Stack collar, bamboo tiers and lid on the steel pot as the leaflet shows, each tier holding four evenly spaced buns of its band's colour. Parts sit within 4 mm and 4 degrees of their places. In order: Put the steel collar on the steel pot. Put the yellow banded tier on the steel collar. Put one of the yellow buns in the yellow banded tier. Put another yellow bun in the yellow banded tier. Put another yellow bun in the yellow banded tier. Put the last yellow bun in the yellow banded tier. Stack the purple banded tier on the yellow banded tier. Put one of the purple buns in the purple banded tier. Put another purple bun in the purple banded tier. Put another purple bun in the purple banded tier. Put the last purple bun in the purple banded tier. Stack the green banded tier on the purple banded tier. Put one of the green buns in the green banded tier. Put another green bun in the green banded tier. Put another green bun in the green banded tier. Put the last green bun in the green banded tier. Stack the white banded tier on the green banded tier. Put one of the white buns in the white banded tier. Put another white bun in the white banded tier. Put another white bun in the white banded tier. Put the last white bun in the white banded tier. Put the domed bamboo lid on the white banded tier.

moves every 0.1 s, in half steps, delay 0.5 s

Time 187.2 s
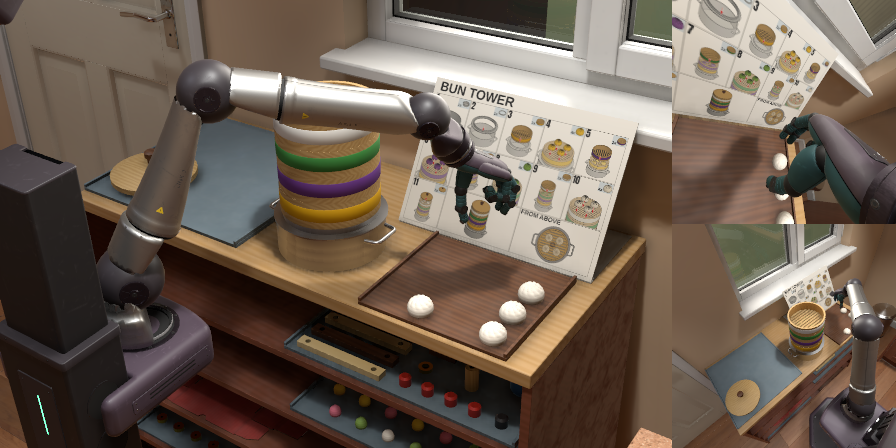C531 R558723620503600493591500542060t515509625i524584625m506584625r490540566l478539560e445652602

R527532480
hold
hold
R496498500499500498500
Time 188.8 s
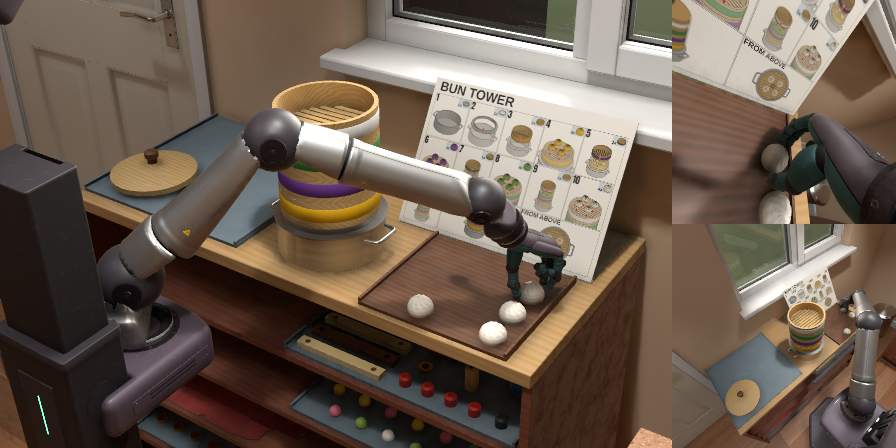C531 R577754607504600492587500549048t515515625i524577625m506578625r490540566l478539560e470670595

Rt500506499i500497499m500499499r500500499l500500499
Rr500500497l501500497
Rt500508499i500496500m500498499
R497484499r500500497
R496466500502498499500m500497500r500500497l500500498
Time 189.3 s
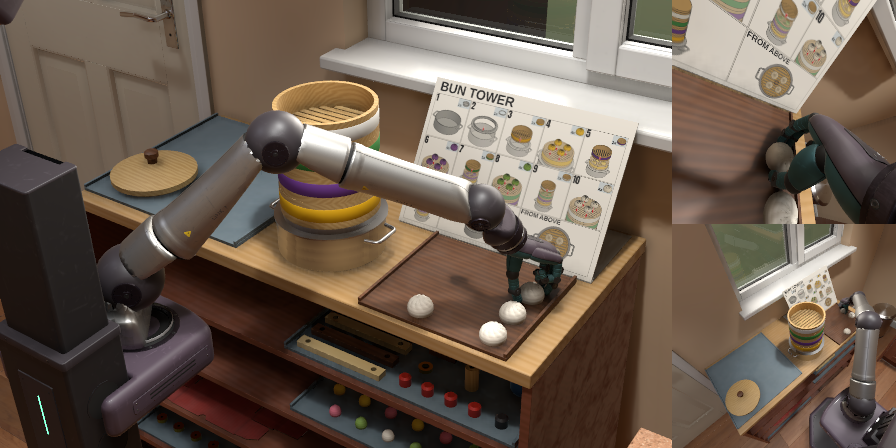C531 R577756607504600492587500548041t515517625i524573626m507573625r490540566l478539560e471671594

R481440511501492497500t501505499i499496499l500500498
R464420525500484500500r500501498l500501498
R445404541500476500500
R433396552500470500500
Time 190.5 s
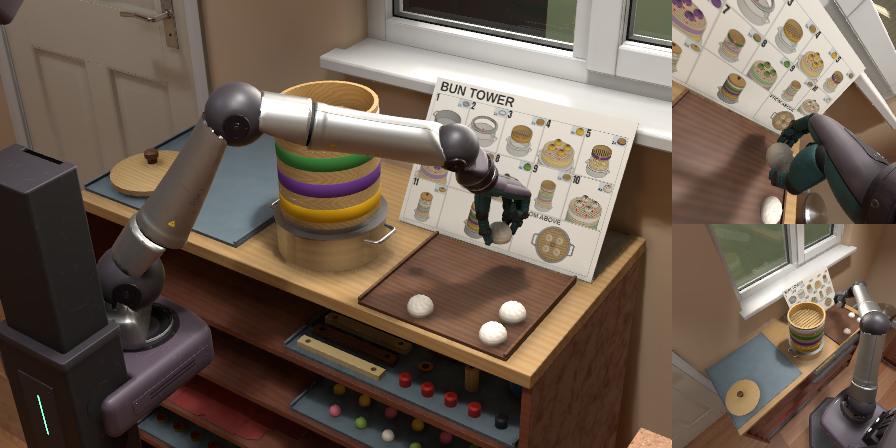C531 R562728619507600494572499569038t515519624i524572625m507572625r490541560l478541554e456658593

R418396561500456500500
R416398562500456500500
R414402563500458500500
R412406564501458502500
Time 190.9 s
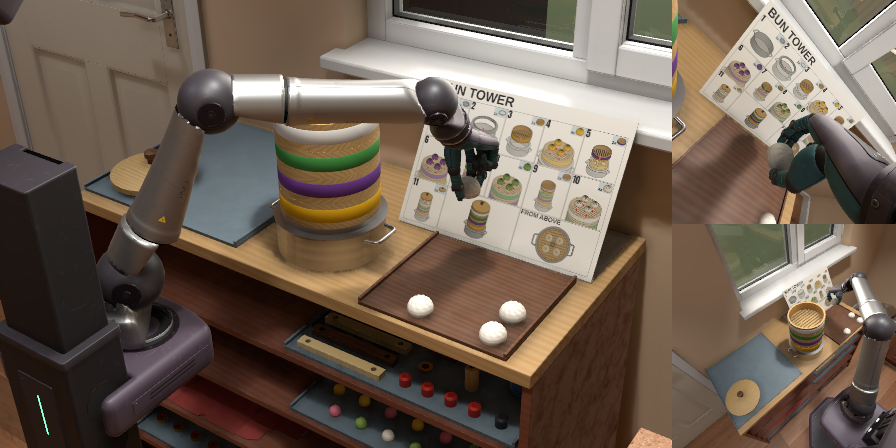C531 R549711630509600495553499585037t515519625i524572625m507572625r490542559l478541554e447652592

R405414568501458502500t500506499i500495500m499497499
R399426570499460503500
R391450575498460501500
R388476574500464500500
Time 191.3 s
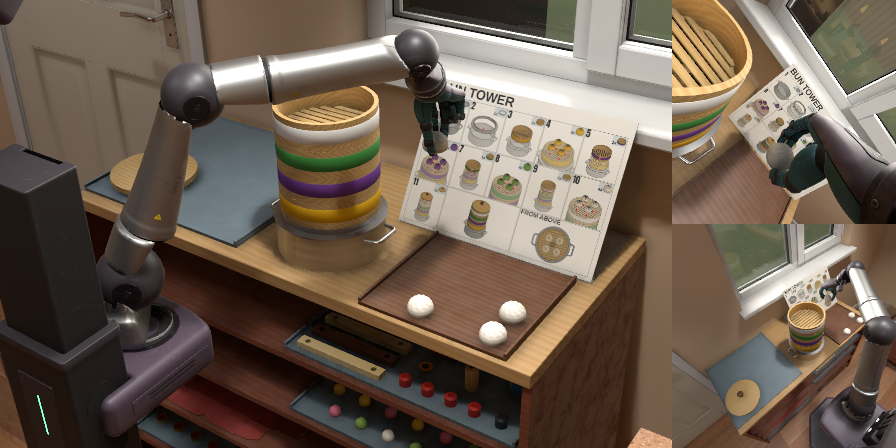C531 R535693641510599498529500596037t515520625i524572625m507572625r490542559l478541554e441649593

R396498567500468500500
R413512553501472502500
R445512532501482502500
hold
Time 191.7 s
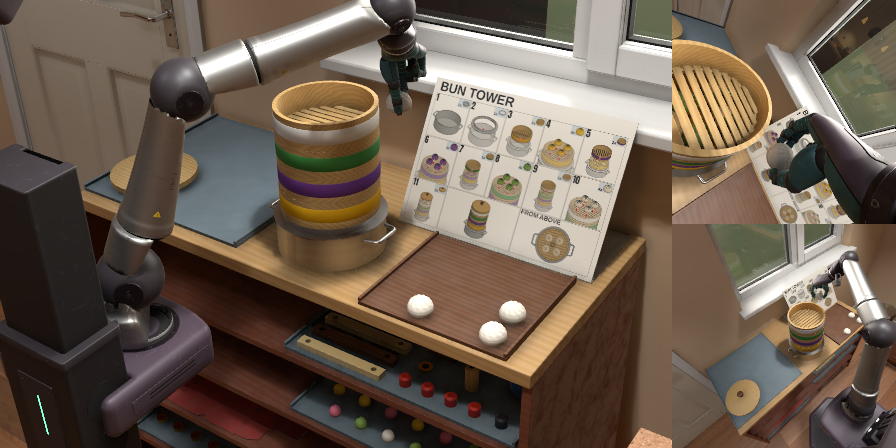C531 R519680653509600500505500600036t515520625i524571626m506571625r490542559l478541554e437647594

hold
hold
hold
R496524500
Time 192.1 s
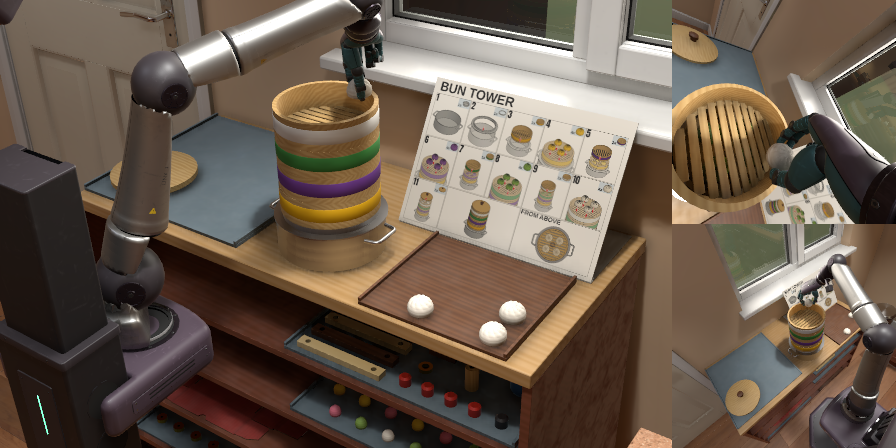C531 R502679664509600501486500599036t515520625i524571626m506571625r490542559l478541554e430645595

R495548503
R495564503
R496564500
R499550498
R499534498
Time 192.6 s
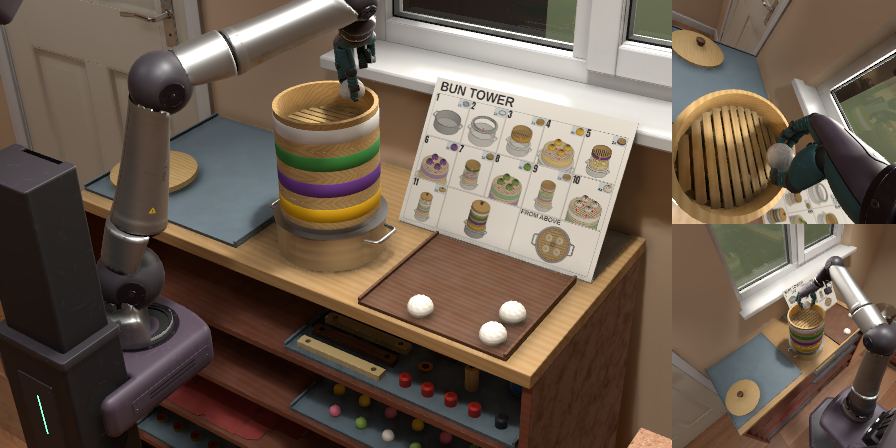C531 R501680665509600502484500599036t515520625i524570626m506571625r490542559l478541554e429644595

R499518498
hold
hold
hold
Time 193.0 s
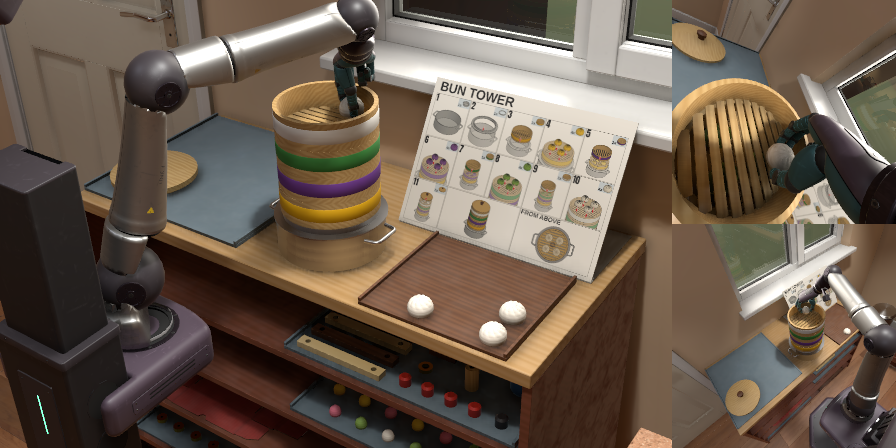C531 R500690666509600502484500599036t515520625i524570626m506571625r490542559l478541554e427644594

hold
hold
hold
hold
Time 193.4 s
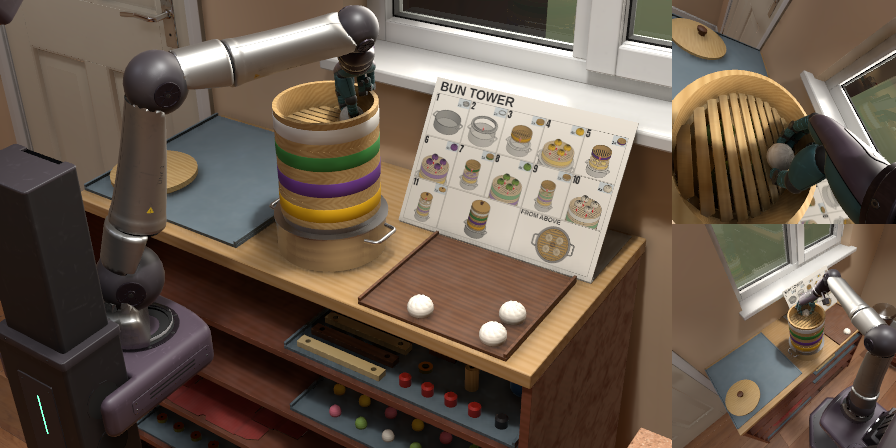C531 R500693666509600502484500599035t515520624i524570626m506571625r490542559l478541554e427644594

R497496499t501503500i500498500m500499500
Rt500499500i500499500m500499500
R497492499t500498500i500502500m500502500
R498488497t500496500i500505500m500505500
R498476497t500490500i500513500m500511500r500499502l500500501
R500460496i500513500m500511500r500500503l501498503
R504438484t500494500i500508499r500501503l500499504
R512424468500502500500r500500503l500500502
R528428445l500500502
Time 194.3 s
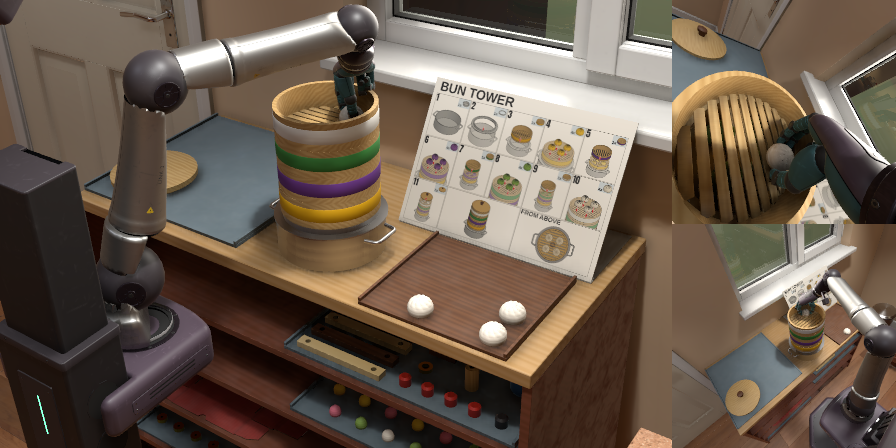C531 R500693666509600502484500599038t515518625i524571626m506571625r490542559l478541554e427644594

R545444426500502500500r500500502l501499502
R566472406500502500500r500500502
R579496397
R583524392r500499501
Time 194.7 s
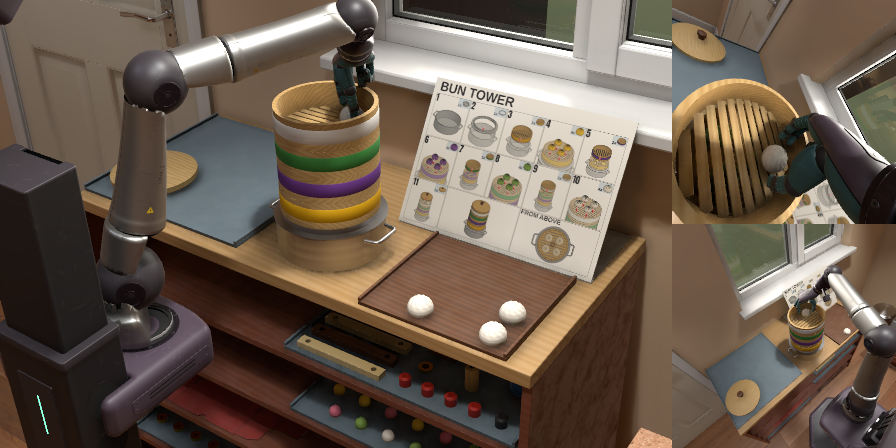C531 R500689666509600502484500599058t515510625i524583626m506582625r490542561l479540556e427644594

R580546394
R574564395r500499501
R567576399
R560586403
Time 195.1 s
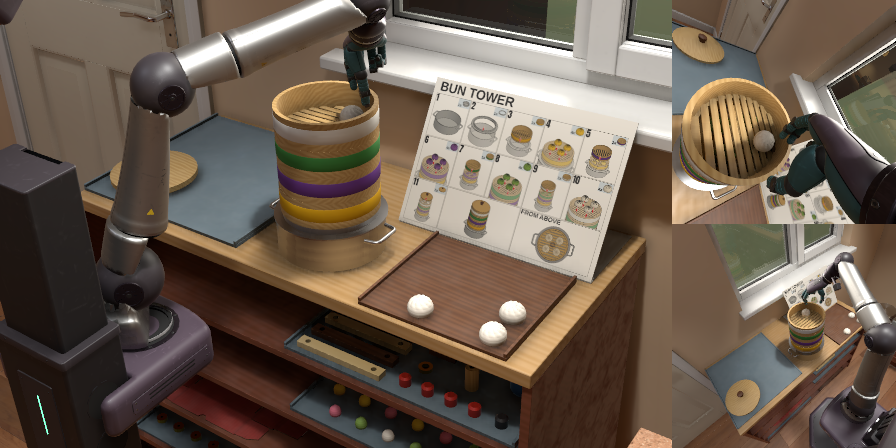C531 R507677654509600502485500599060t515509625i524584625m506584625r490542564l479539559e431645593

R557592407
R554594409
R554596409
R552596410
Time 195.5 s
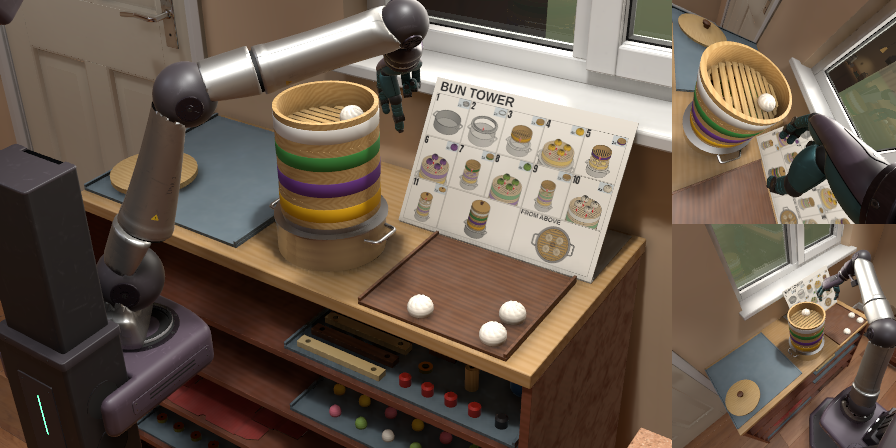C531 R521683637509600502486500599060t515509625i524584625m506584625r490541565l479539559e439648590

R552598410499498498500
R551598413
R551598413
R551598413
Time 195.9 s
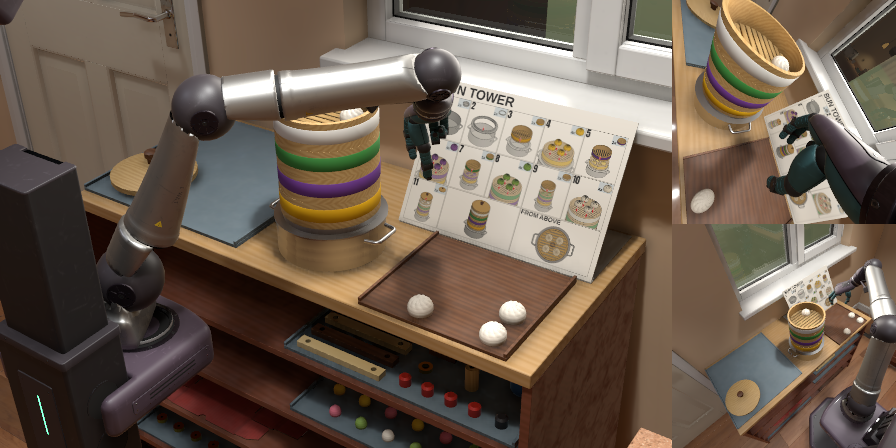C531 R531699621509600502486499599060t515509625i524584625m506584625r490540566l479539559e447652585

R551598413
R550598411
R550596414500498500500
R542584425
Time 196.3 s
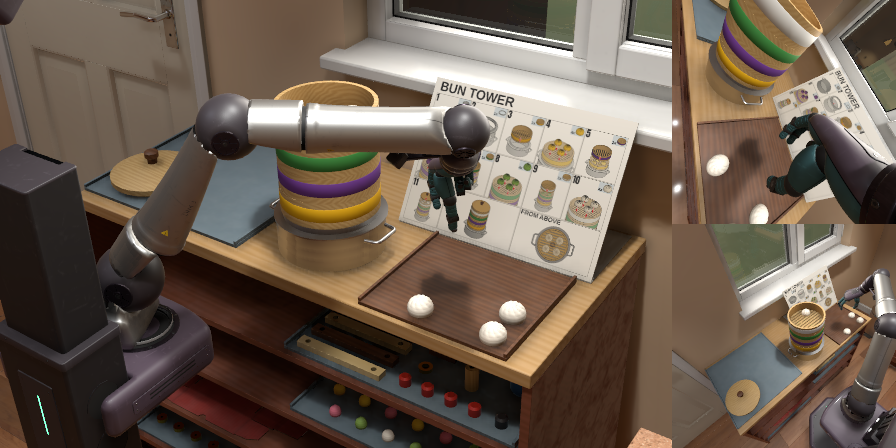C531 R539713607509600502485500599060t515509625i524584625m506584625r490540566l479539559e456658580

R534568439
R520540463
R508518482
hold
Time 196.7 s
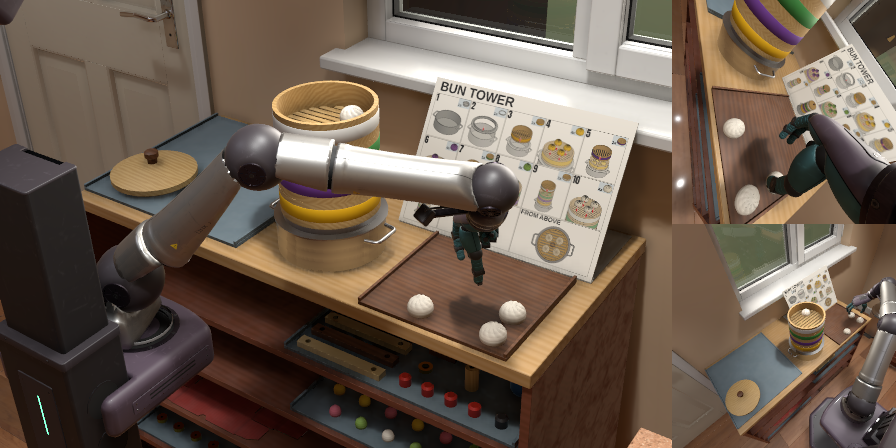C531 R550732591509600502485500599060t515509625i524584625m506584625r490540566l479539559e466668573

hold
hold
hold
hold
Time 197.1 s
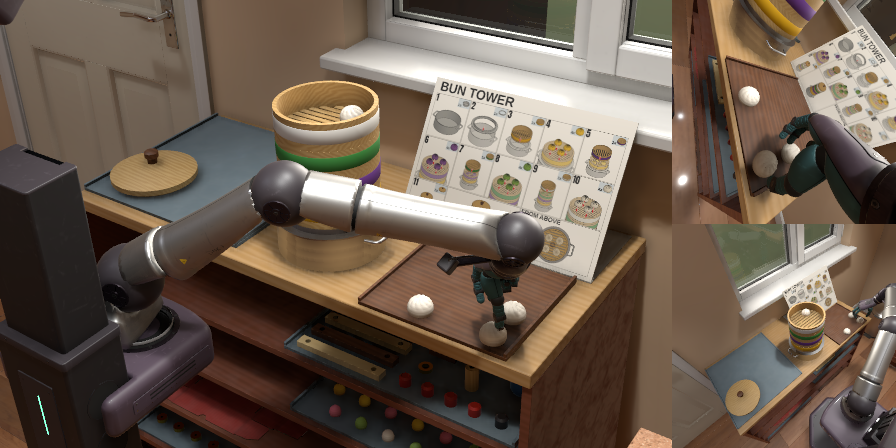C531 R556745579509600502484499599060t515509625i524584625m506584625r490540566l479539559e475680568

hold
R497496502
hold
hold
R498498501
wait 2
R498528501t500504500i499494500m501495500
